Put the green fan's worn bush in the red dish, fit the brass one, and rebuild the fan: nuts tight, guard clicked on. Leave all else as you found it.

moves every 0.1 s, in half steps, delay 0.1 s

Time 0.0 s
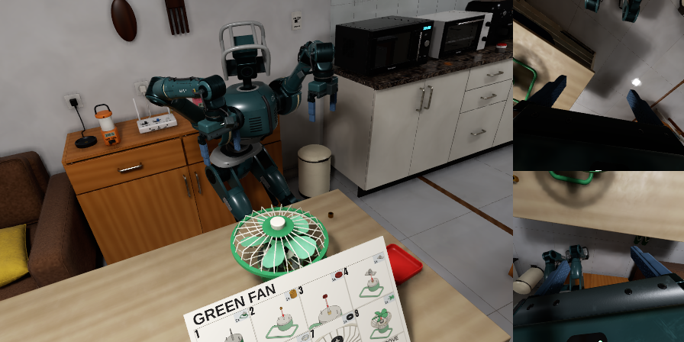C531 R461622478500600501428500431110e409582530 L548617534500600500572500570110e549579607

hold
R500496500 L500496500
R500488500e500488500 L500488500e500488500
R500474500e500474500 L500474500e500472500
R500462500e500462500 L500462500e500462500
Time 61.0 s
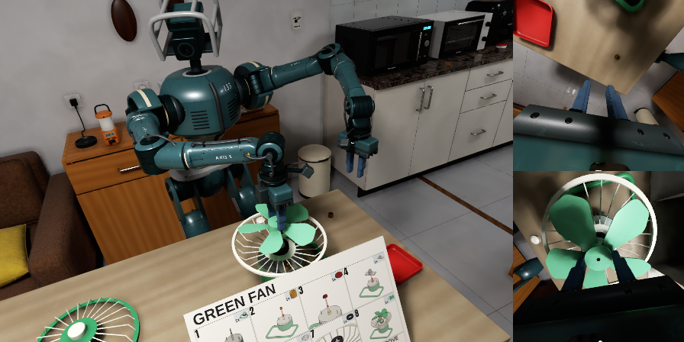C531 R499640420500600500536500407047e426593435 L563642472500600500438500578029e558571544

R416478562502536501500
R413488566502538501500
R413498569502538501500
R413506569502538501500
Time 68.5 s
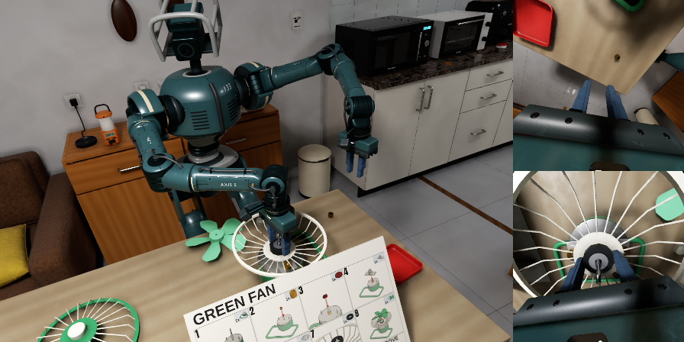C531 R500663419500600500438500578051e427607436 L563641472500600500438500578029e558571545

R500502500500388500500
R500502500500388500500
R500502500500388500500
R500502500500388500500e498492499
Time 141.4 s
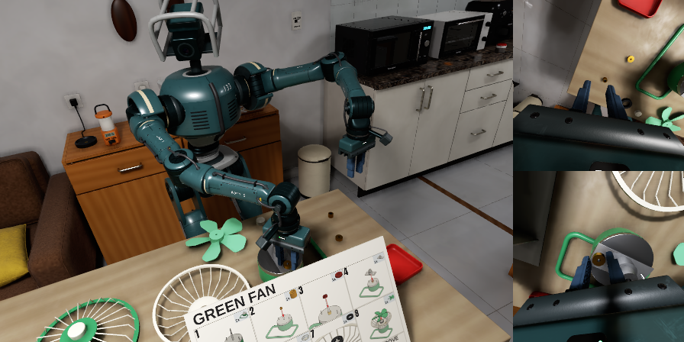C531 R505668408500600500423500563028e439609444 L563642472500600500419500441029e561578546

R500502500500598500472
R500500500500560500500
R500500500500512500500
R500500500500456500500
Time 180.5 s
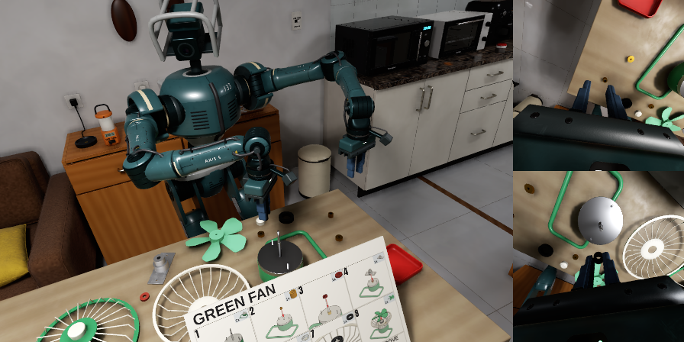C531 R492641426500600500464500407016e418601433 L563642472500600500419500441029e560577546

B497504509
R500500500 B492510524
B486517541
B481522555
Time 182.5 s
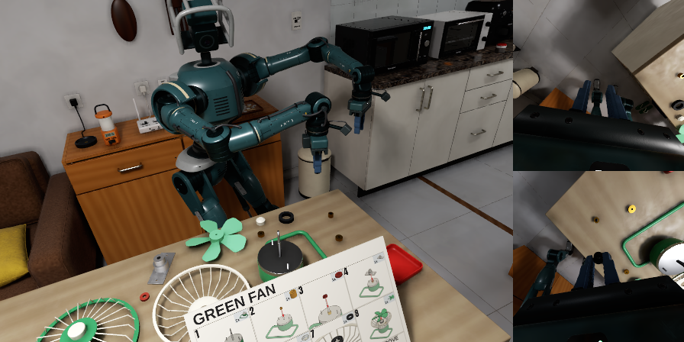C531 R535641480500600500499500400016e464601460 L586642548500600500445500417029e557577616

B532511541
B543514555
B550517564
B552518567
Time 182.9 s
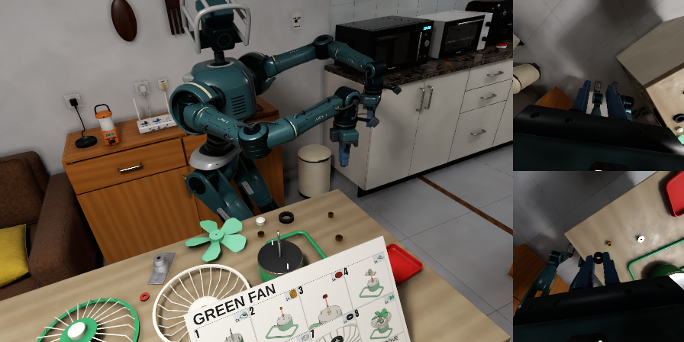C531 R562641490500600500513500401016e489601460 L604642564500600500456500410029e565577626

B550518565
B545516558
B537512547
B525508532
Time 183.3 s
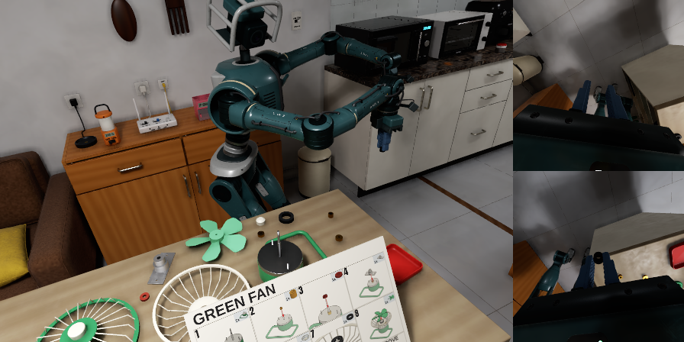C531 R599641510500600500531500405016e533601467 L625642590500600500474500403029e575577644

B511503515
hold
hold
hold
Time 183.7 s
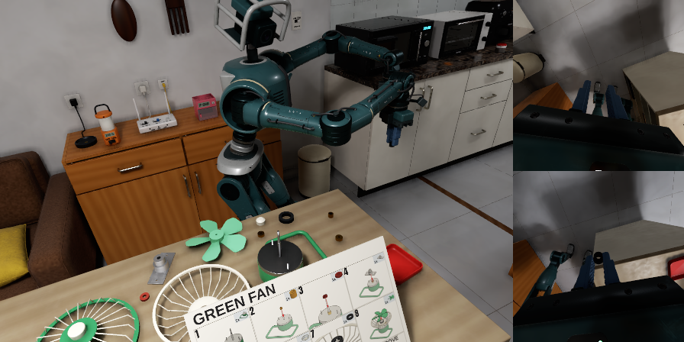C531 R605641514500600500535500406016e546601470 L628642596500600500478500402029e577577650

hold
hold
hold
R489514459500508500500
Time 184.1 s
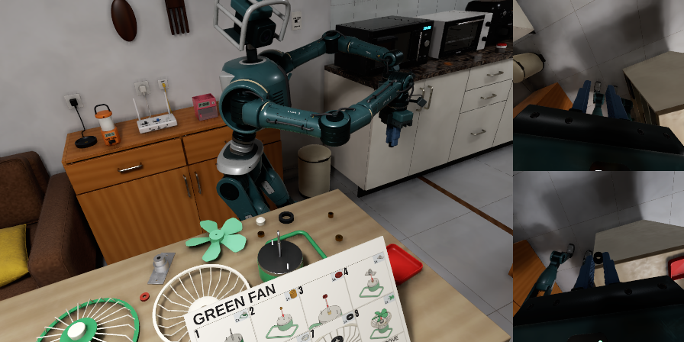C531 R605641514500600500535500406016e546601470 L629642596500600500478500402029e577577650

R480530418500516500500
R476536400500518500500
R477534403500518500500
R476534405500520500500
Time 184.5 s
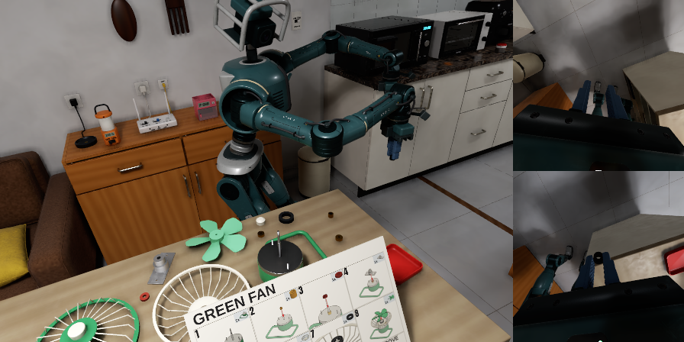C531 R601648495500600500523500403016e536605458 L629642596500600500478500402029e577577650

R476534405500520500500
R477534403500518500500e449506458
R477536403499518502500e453500463
R476534405499518502500
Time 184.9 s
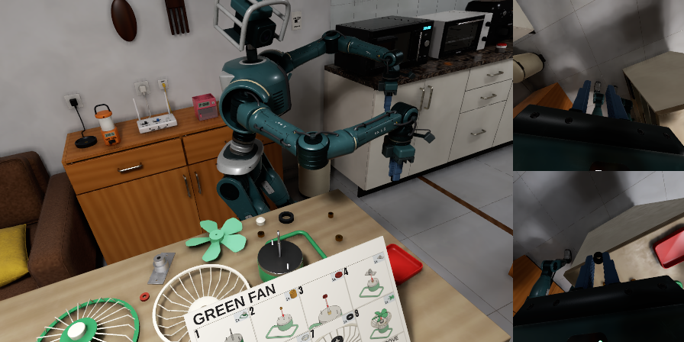C531 R596655474500600500508500400016e525607449 L629642596500600500478500402029e577578650

R476534405500518500500
R476534405498518499500
R477534403498518499500
R476534405500520500500
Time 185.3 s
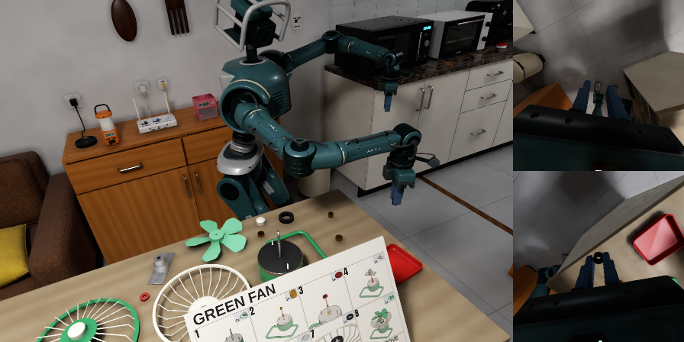C531 R591662456500600500497500400016e518609445 L629642596500600500478500402029e577578650

R476534405500520500500
R476534405498518499500
R477534403498518499500
R477534403500518500500
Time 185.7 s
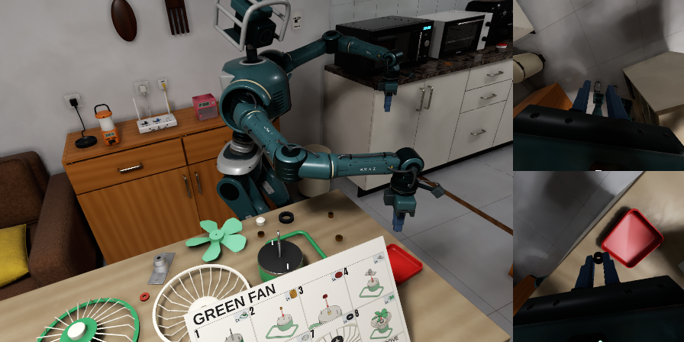C531 R586670435500600500482500402016e511611442 L629642596500600500478500402029e577578650

R478532412500518500500
R486520446e503498500
hold
hold
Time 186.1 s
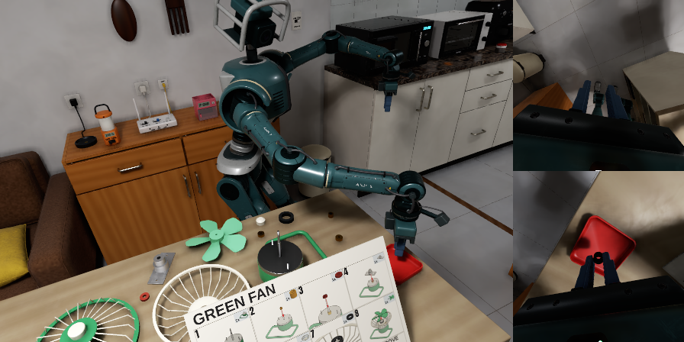C531 R582675420500600500473500404016e510612442 L629642596500600500478500402029e577577650

hold
R500500500
hold
R500518500
R500548500
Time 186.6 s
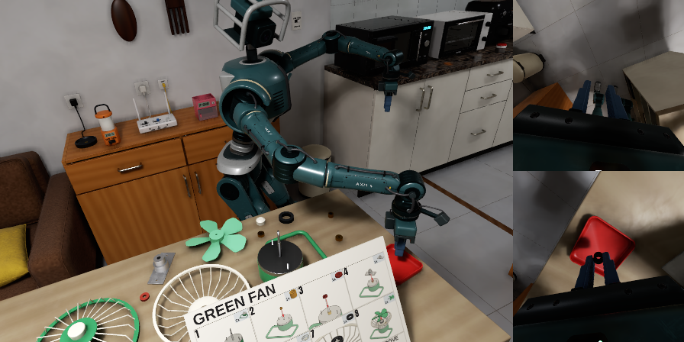C531 R583675420500600500473500404016e510611441 L629642596500600500478500402029e577577650

R500558500
R500542500
R500520500500502500511
hold
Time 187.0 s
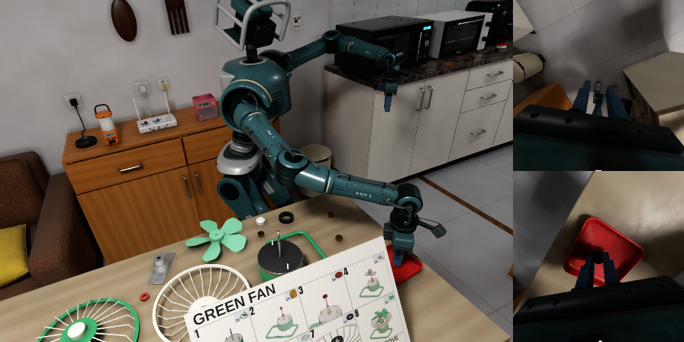C531 R582685420500600500473500404017e512615443 L629642596500600500478500402029e577577650

R500502500500500500500
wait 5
R500498500
hold
hold
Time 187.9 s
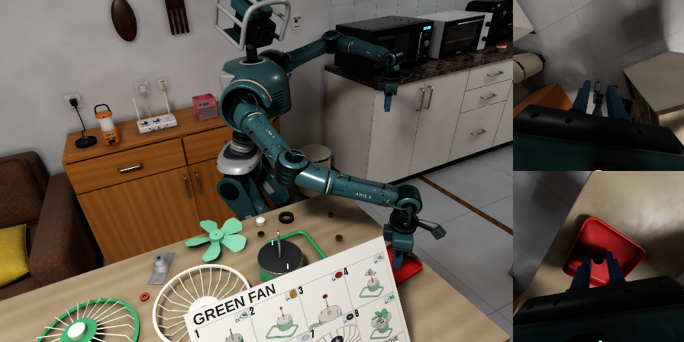C531 R582686420500600500472500404027e512616443 L629642596500600500478500402029e577577650

hold
R500480500
R495464506
R479464537500494500500
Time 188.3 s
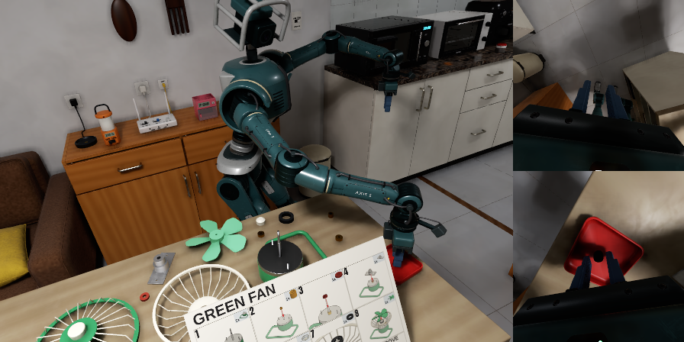C531 R582681421500600500472500404027e511614442 L629642596500600500478500402029e577577650

R459476569500490500500
R448488586500488500500
R445494589500486500500
R446500592502486501500
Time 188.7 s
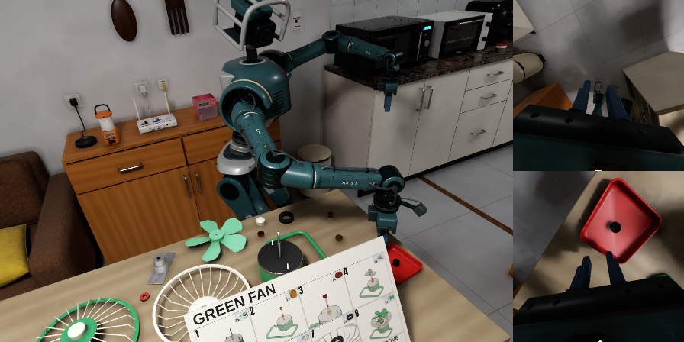C531 R573678435501600499480500402027e500612438 L629642596500600500478500402029e577577650

R446502592502488501500e457486490
R446504592502488501500e468486493
R446504592502488501500
R446506592502486501500
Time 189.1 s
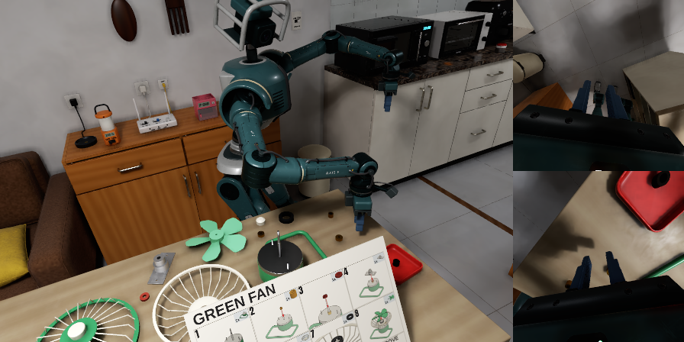C531 R560678457501600499490499400027e489609435 L629642596500600500478500402029e577577650

R444506591502486501500
R445506589502488501500
R449506585502488501500
R469504552
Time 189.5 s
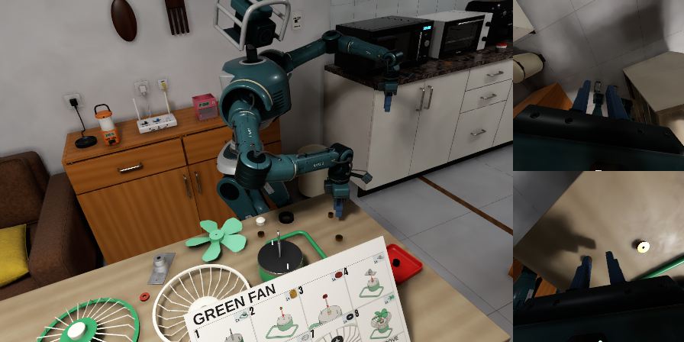C531 R550679474500600500498500400027e486609435 L629642596500600500478500402029e578577650

R491502518
hold
R500500500500500500500
hold
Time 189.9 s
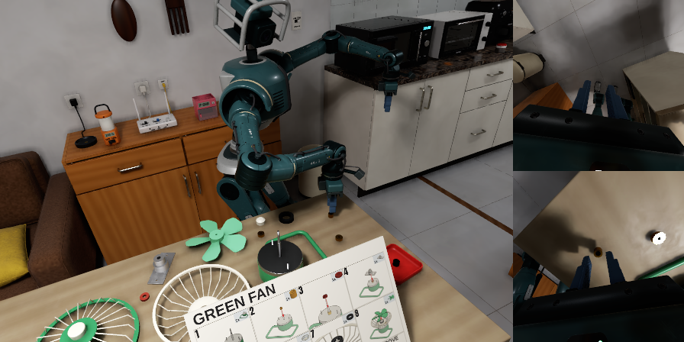C531 R547680479500600500501500400027e487610435 L629642596500600500478500402029e578577650

hold
R500520500
R500538500
R499534502
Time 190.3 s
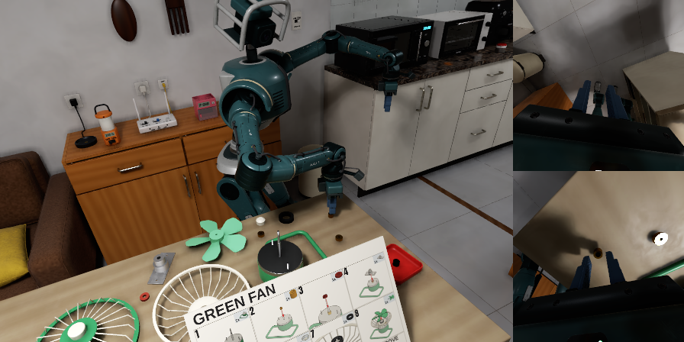C531 R547683479500600500501500400027e487612436 L629642596500600500478500402029e577577650

R498522499
R500510500
hold
hold
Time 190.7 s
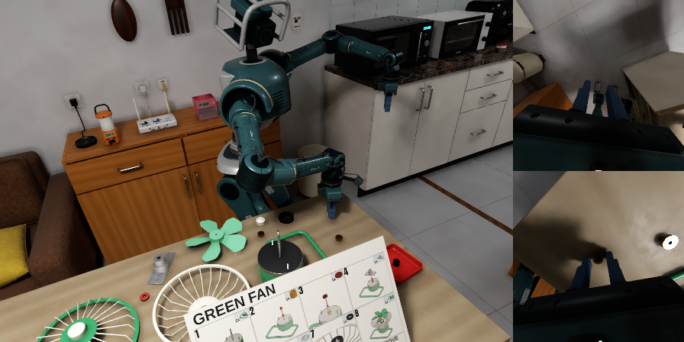C531 R547686479500600500501500400027e487613436 L629642596500600500478500402029e577577650

R500500500500500500472
hold
hold
hold
hold
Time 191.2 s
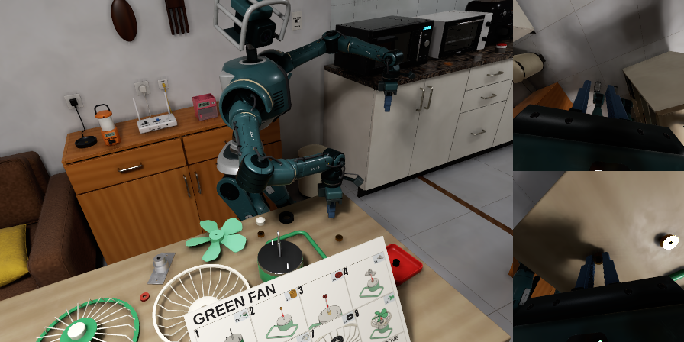C531 R547686479500600500501500400016e487613436 L629642596500600500478500402029e577577650

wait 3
R500490500
R500474500
R500444500
R500416500
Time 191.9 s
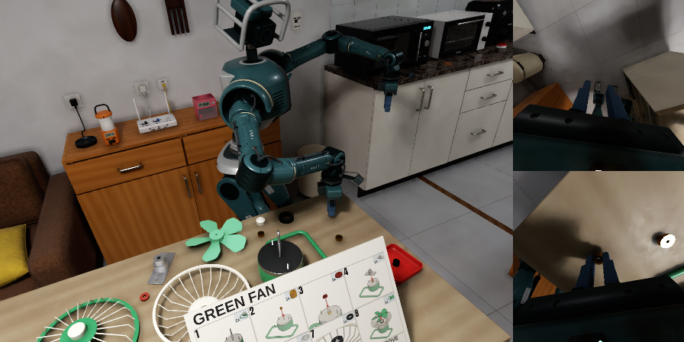C531 R547684479500600500501500400015e487612436 L629642596500600500478500402029e577577650

R500402500
R499400502
R500400503
R500408500
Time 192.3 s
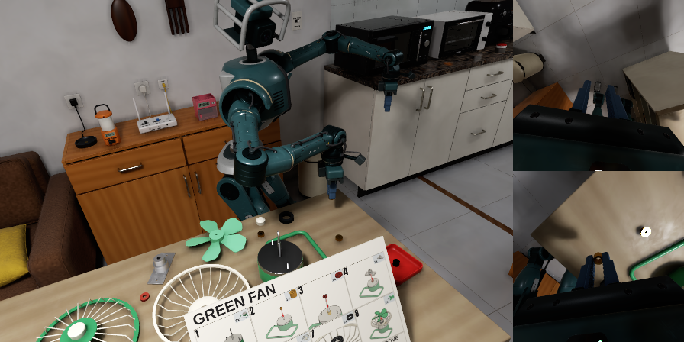C531 R547664479501600500501500400015e485606435 L629642596500600500478500402029e577577650

R500444500
R500482500
hold
hold
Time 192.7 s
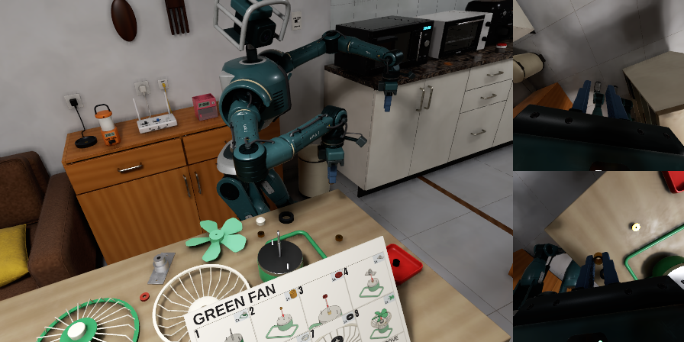C531 R547651479500600500501500400015e486603434 L629642596500600500478500402029e577577650

hold
R500500500
B496499496
B487497484
B474493467
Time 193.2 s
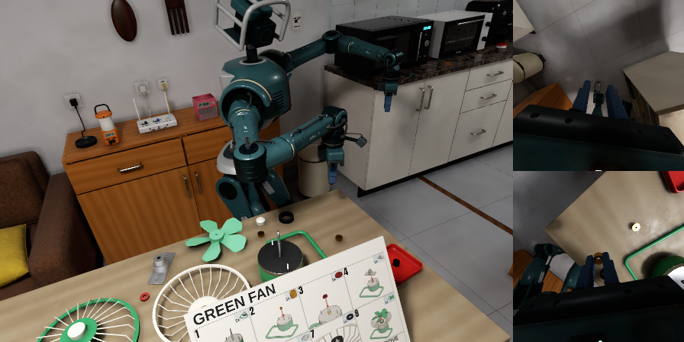C531 R546651478500600500500500400015e485603434 L629642595500600500478500403029e577577649

B462491451
B453489440
B449488434
B448488433
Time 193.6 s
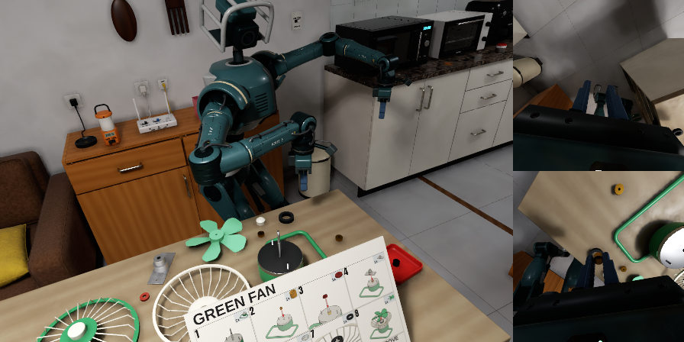C531 R512651470500600500485500401015e439603437 L612642572500600500462500407029e569577631

B451490437
B458491447
B469493460
B483496476
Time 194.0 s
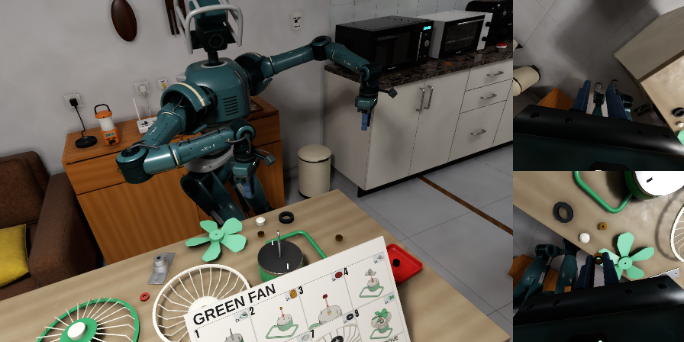C531 R476651467501600500469500405015e405603445 L592642552500600500448500415029e561577619

hold
hold
hold
hold
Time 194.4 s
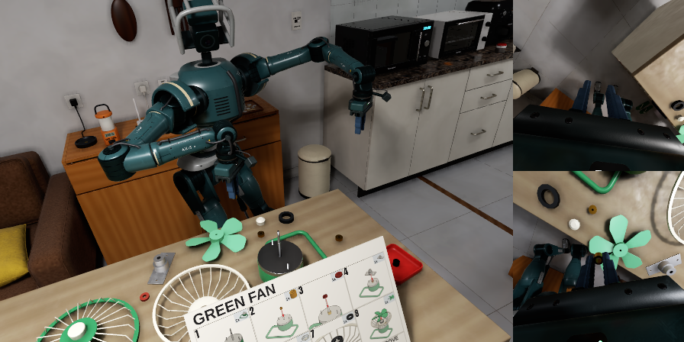C531 R468651467500600500465500406015e395603448 L587642547500600500444500417029e558577616

hold
hold
hold
B501499497
B505494487
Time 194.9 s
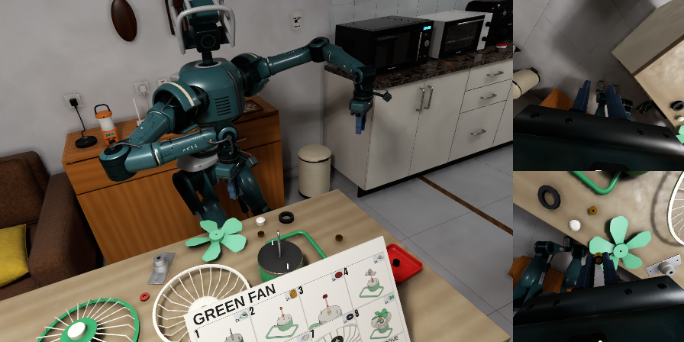C531 R468651467500600500465500406015e396603448 L587642547500600500444500417029e559577616

B510487470
B514479454
B518473442
B520470435
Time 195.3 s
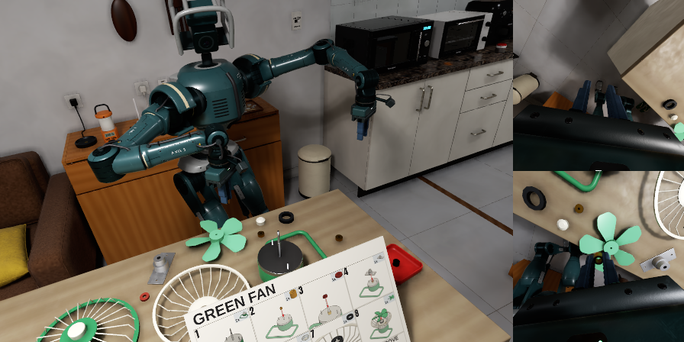C531 R460651459500600499457500410015e386603446 L585642529500600500438499422029e561577600

B520470434
B518473439
B516478450
B511484464
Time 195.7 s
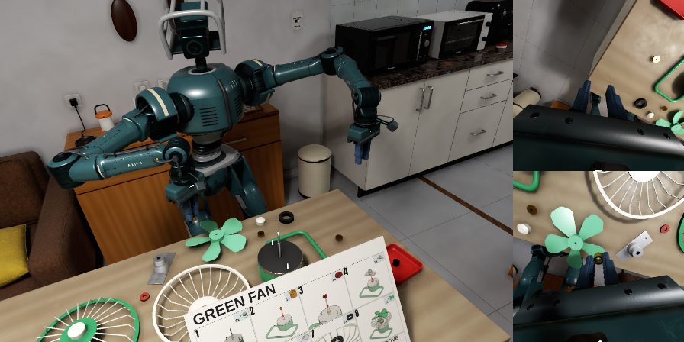C531 R436651442500600500441500419015e361603443 L572642487500600500424500435029e563577561

B506492481
hold
hold
hold
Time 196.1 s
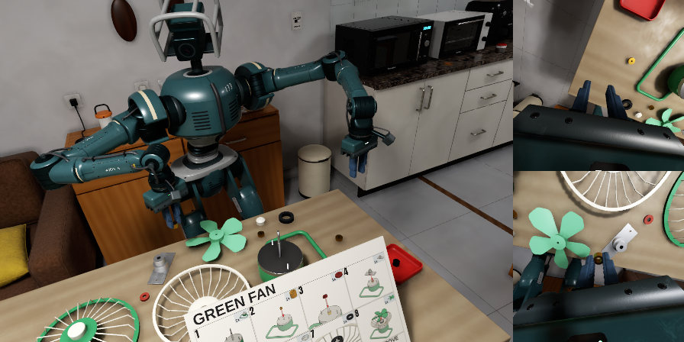C531 R426651437500600500435500424015e351603444 L565642472500600500419500441029e562577546

hold
R505500497500498500500 L498500499500502500500
R541494489500492500500 L490500500500516500500
R579490480500486500500 L481500498500528500500
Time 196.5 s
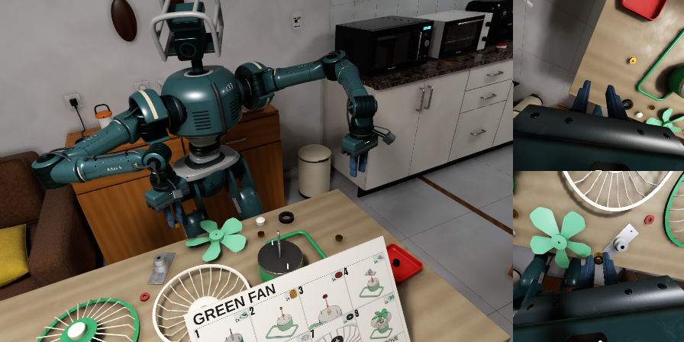C531 R427651438500600500436500423015e352604443 L565642473500600500419500441029e562577547

R595490476500482500500 L485502496500522500500
R595490476500480500500
R595488476500480500500
R597488477498480499500
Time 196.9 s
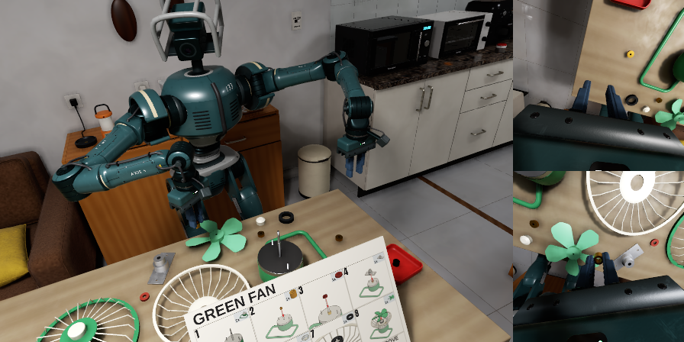C531 R446649433500600500446500416015e372608434 L563642472500600500412500453029e562578547

R597490477498480499500
R595490476498480499500
R595490476500480500500
R595488476500482500500e592480499
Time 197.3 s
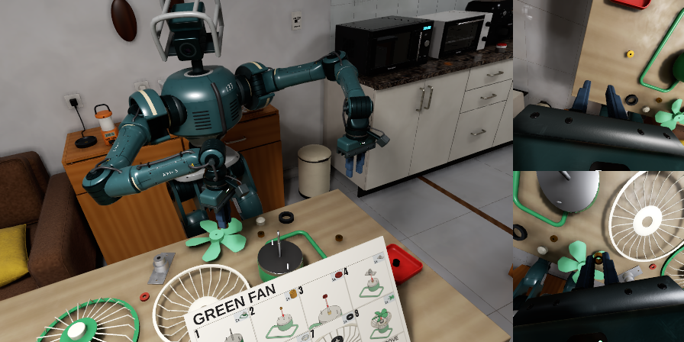C531 R467647428500600500459500409015e394609429 L563642472500600500412500453029e562578547

R595488476498482499500
R597488474500480497500
R597490474500480497500
R588490475498482499500
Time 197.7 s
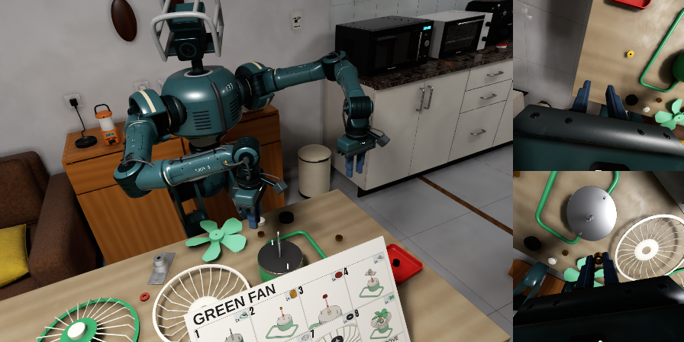C531 R488644422499600501473500404015e415605430 L563642472500600500412500453029e562578547

R555494485498488499500
hold
hold
hold
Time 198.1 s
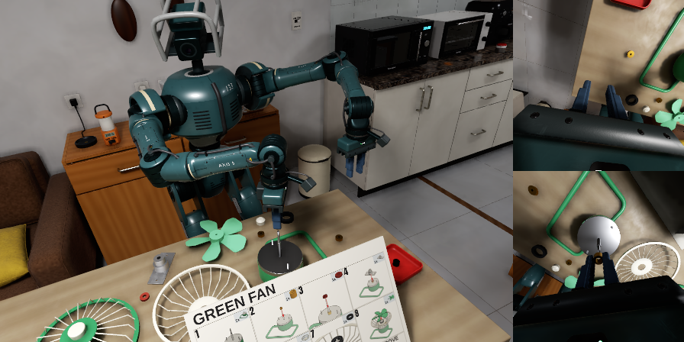C531 R500643419500600500482500402015e428602434 L563642472500600500412500453029e562578547

R500500500
hold
hold
R503500500 L500500503
